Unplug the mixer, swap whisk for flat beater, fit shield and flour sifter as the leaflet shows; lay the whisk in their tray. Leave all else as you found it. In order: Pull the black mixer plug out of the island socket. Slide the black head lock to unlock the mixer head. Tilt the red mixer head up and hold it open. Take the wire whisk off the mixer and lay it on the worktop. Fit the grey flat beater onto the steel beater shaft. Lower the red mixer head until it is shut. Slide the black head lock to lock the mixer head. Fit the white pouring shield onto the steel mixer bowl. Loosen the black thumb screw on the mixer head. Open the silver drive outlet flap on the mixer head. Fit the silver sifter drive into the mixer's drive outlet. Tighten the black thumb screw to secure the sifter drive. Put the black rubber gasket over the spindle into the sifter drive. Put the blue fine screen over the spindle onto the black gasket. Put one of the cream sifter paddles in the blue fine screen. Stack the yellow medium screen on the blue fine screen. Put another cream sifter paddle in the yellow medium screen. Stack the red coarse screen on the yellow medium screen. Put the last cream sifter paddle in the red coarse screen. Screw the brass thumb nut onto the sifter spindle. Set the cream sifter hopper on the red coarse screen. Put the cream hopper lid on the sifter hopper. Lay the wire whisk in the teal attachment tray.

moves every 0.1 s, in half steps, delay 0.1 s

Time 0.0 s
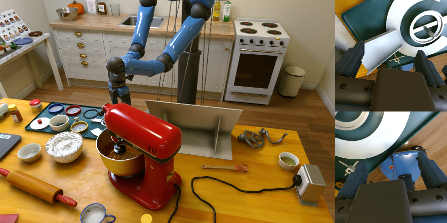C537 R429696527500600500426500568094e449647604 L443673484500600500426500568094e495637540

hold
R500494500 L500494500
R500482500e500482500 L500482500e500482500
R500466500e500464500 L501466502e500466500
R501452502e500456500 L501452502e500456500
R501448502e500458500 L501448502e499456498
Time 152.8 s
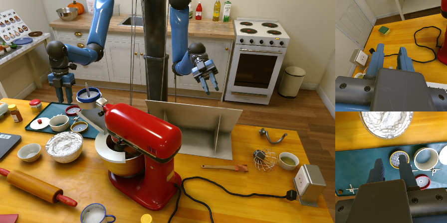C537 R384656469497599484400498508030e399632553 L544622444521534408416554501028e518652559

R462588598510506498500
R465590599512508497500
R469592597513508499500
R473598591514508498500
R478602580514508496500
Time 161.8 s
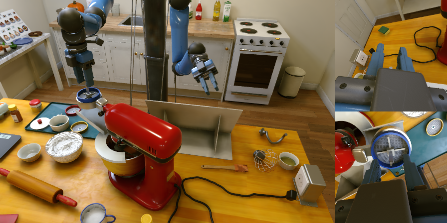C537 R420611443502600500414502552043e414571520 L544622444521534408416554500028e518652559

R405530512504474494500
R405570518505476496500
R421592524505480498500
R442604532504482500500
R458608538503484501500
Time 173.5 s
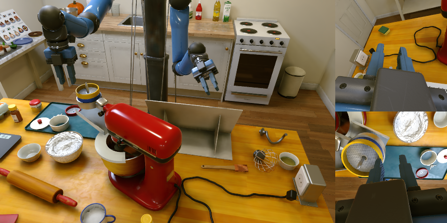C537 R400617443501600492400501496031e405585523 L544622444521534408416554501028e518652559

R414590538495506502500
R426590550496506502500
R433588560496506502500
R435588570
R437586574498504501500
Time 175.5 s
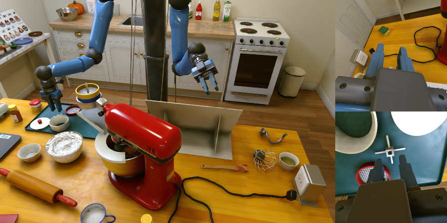C537 R344698512500600500401500515031e389645578 L544622444521534408416554500028e518652559

hold
R501516497
R502534495500502500500
R502540495
R501538497
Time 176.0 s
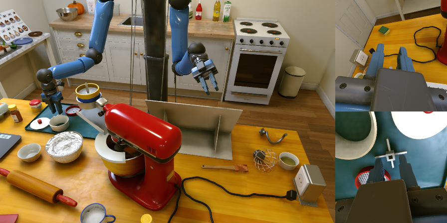C537 R344704511500600500401500516031e389645577 L544622445521534408416554500028e518652559

R500526500
R500514500
hold
hold
hold
hold
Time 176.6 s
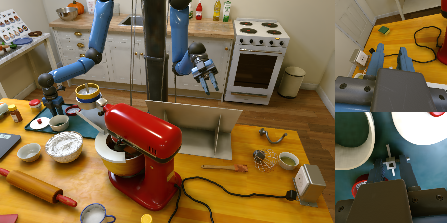C537 R344708511500600500401500516031e388644577 L544622444521534408416554500028e518652559

R500500500500500500470
hold
hold
hold
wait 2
R500496500
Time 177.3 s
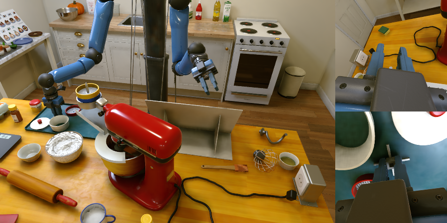C537 R344708511500600500401500516015e388644577 L544622444521534408416554500028e518652559

R500476500
R502452499500502500500
R506420489501508502500
R512394473500512504500
R523388448495512504500
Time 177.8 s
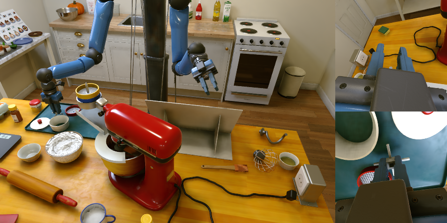C537 R345695509499600500402499520015e389644575 L544622444521534408416554500028e518652559

R536396429491512504500
R547404414488510503500
R551412407488508503500
R554416406490506502500
R560420408489506500500
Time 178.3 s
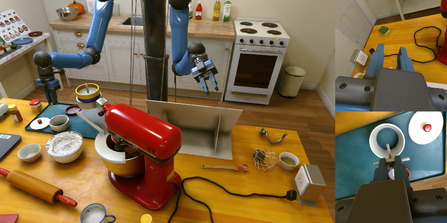C537 R356668488495599491404497529015e390636560 L544622444521534408416554500028e518652559

R562420409491506500500
R561420410492508501500
R561420411494510501500
R565418414496508500500
R565414421497508499500
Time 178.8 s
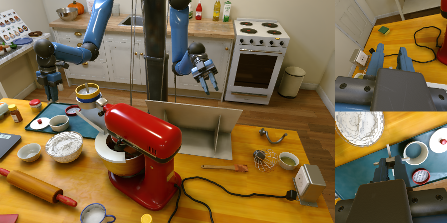C537 R374646463493599485407499536015e396619541 L544622444521534408416554500028e518652559

R568410426497510499500
R571408433499510498500
R576406440500510496500
R586408453502510495500
R596414466507510495500
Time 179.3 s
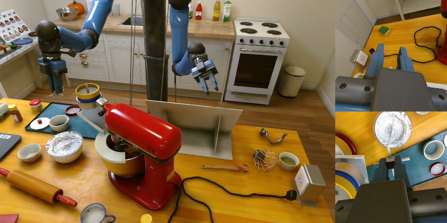C537 R394622444494599486411501545015e405593525 L544622444521534408416554500028e518652559

R608428483512510492500
R614444495514512492500
R591476508515512494500
R558502513513510494500
R524510509507506495500
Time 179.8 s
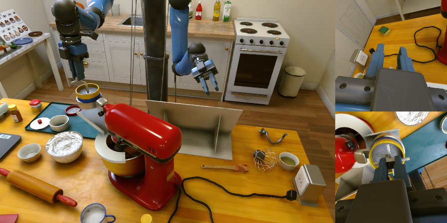C537 R421608443498600498416500554015e417571520 L545622444521534408416554500028e518652559

R503504503
hold
hold
R500508500
R503514501
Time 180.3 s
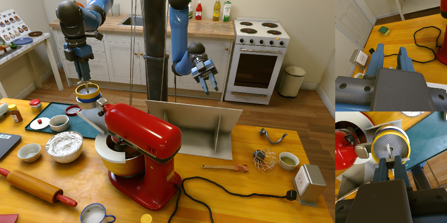C537 R422609443500600500417500556015e417572520 L544622444521534408416554501028e518652558

R503520501
R500522500
R498520501
R498514501
hold
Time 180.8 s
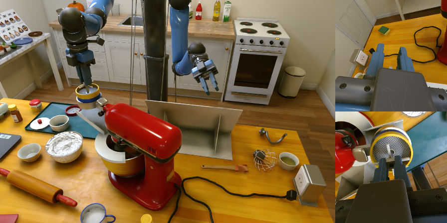C537 R423615443500600500417500556015e417576521 L544622444521534408416554500028e518652559

hold
hold
R501514502
R500528500
R500532500
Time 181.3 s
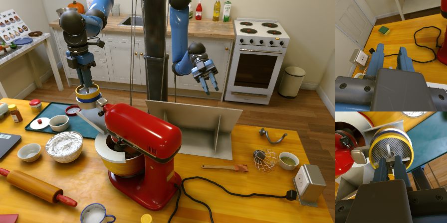C537 R423618443500600500417500556015e417578521 L544622444521534408416554500028e518652559

R500526500
R500516500
R501508502
R501504502
hold
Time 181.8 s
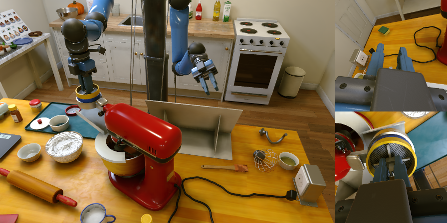C537 R423623443500600500417500556015e417580521 L544622444521534408416554500028e518652558

hold
hold
R500498500500500500528
hold
R500500500
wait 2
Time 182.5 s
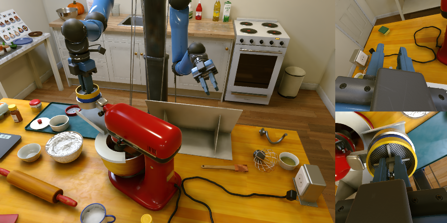C537 R423623443500600500417500556015e417580521 L544622444521534408416554500028e518652559

hold
hold
hold
R500488500
R501468502
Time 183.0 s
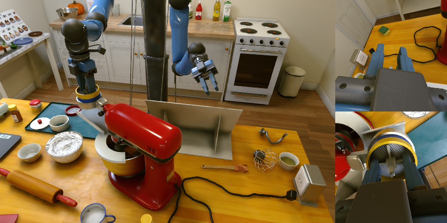C537 R423623443500600500417500556043e417580521 L544622444521534408416554500028e518652559

R497446499499498498500
R494430496495496498500
R473442492487492499500
R441478489478488499500
R416510489471484500500
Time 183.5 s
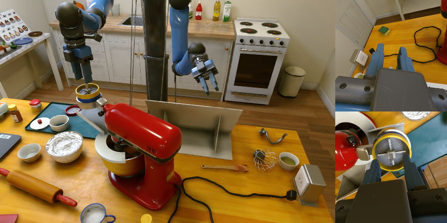C537 R419609441501600492414505551043e413580521 L544622444521534408416554500028e518652559

R406538505472484501500
R405562527478486505500
R413580550484486507500
R427584563488486508500
R438586573494486507500
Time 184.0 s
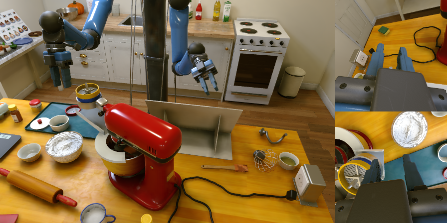C537 R394623448501596472408512537043e401611534 L544622444521534408416554501028e518652558

R445586579499488507500
R452586585501488508500
R456586587503486507500
R459584590507486506500
R461584594508486503500
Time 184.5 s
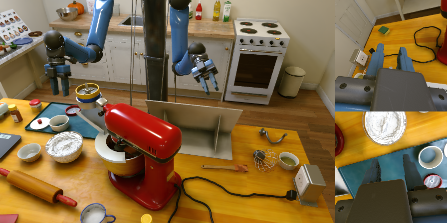C537 R381644467499595470404507525043e397631551 L544622444521534408416554501028e518652559

R462582596508486503500
R464580597511488504500
R465578599514488502500
R466578600516488502500
R466580600516488502500
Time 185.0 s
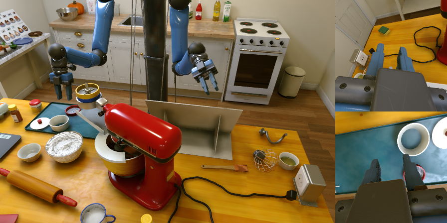C537 R370667494499598478401502513043e397645573 L544622444521534408416554501028e518652558

R468582600518488501500
R471586596520486500500
R474588590520484500500
R484576566518484501500
R493556538512486501500
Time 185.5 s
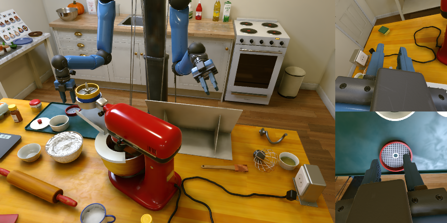C537 R361692522501600496400500499043e400652592 L544622445521534408416554501028e518652558

R496532515504492500500
hold
R500500500
hold
R501500502
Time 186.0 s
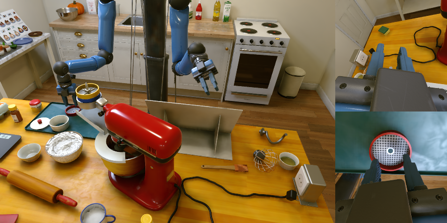C537 R360698525500600500400500493043e401652593 L544622444521534408416554500028e518652559

R502514499
R502530495
R500538496
R499540498
R500532500
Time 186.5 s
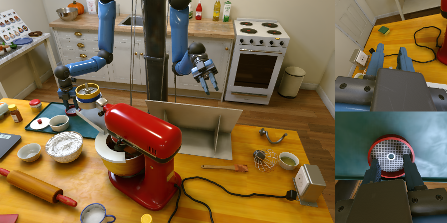C537 R360705525501600500400501494043e401652593 L544622444521534408416554500028e518652559

R500516500
R500506500
hold
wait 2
R500498500500500500517
hold
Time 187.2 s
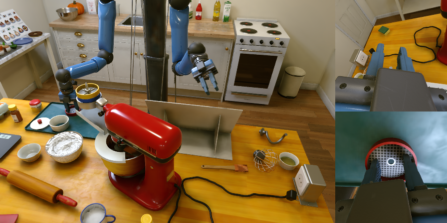C537 R360709525500600500400500494043e401652593 L544622444521534408416554500028e518652559

hold
R500500500
hold
hold
R500492500
R500472500
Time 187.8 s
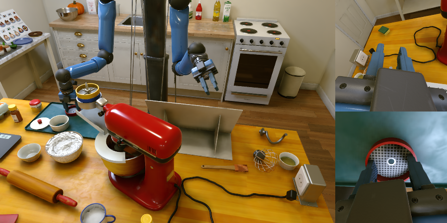C537 R360708525500600500400500494057e401652593 L544622444521534408416554500028e518652559

R503448492498500501500
R508420474493500499500
R514402452487500495500
R519402428484500494500
R525410412482498495500
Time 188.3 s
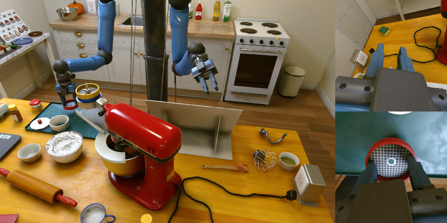C537 R363689517502600493400502494058e398650587 L544622445521534408416554500028e518652559

R528414405481498496500
R529418404482496495500
R534418404485496496500
R535418406487498495500
R535418406487498495500
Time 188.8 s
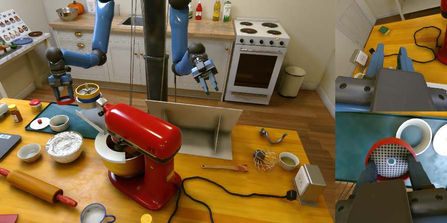C537 R371666491507597478401505490058e395642569 L544622444521534408416554500028e518652559

R535418406489496494500
R537418407491496495500
R536416409493498494500
R538414413495498493500
R540412417497498493500
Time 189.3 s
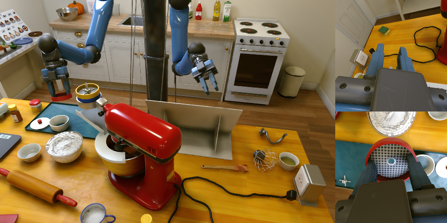C537 R381644466513595470401509487058e393626547 L544622444521534408416554500028e518652559

R542410422499498494500
R548408426502496495500
R555410432507496497500
R564412443510498498500
R579418456515498500500
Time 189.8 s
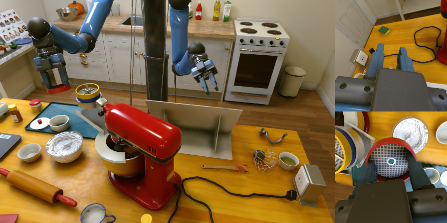C537 R395619445518595475402515485058e398599528 L544622444521534408416554500028e518652559

R590432471522500505500
R597458492526504515500
R595480506526506519500
R569500513520506520500
R537512514513506518500
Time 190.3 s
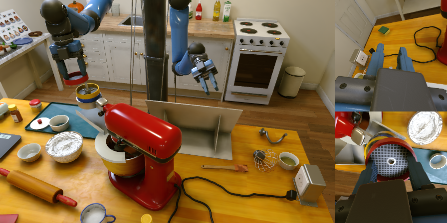C537 R418607441509599494401509490058e412575520 L544622444521534408416554500028e518652559

R511514510508504512500
R499504503
hold
hold
hold
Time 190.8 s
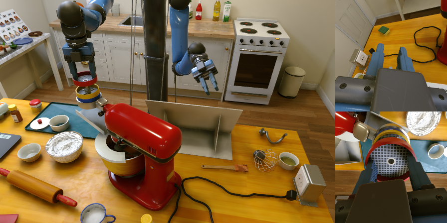C537 R422609443500600500400500493058e417571520 L544622444521534408416554501028e518652558

R503506501
R501514502
R501518502
R498520501
R498520501
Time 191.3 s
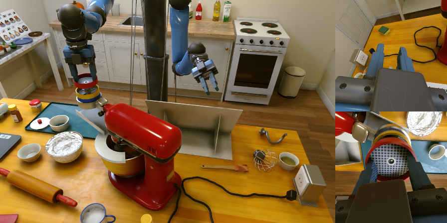C537 R423612443500600500400500493058e417574521 L544622444521534408416554500028e518652559

R498520501
R501518502
R501516502
R500512500
R500508500
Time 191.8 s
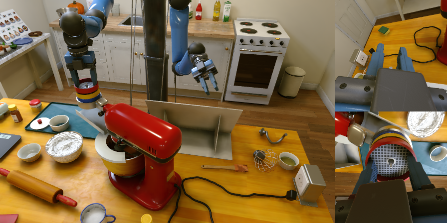C537 R422618443500600500400500493058e417577521 L544622444521534408416554500028e518652558

hold
hold
R500500500500502500490
R500500500500502500490
R500500500500500500490
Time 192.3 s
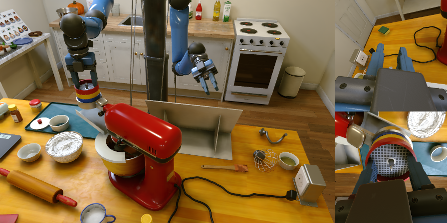C537 R422618443500600500400500494058e417577521 L544622444521534408416554500028e518652559

hold
R501498502500500500483
R501498502
hold
hold
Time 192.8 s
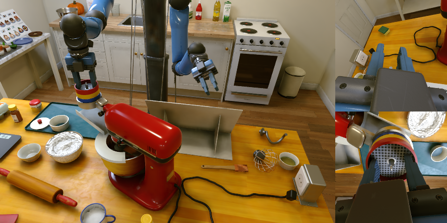C537 R422618443500600500400500493045e417578521 L544622444521534408416554500028e518652559

hold
hold
R500496500
R500478500
R502460499497500499500
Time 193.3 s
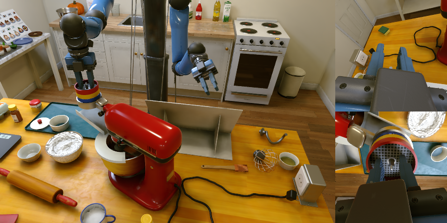C537 R423617443500600500400500493031e417576521 L544622444521534408416554500028e518652559

R515446489481502502500
R531444482468506506500
R550468493462506504500
R559492509463504501500
R562508521465504500500
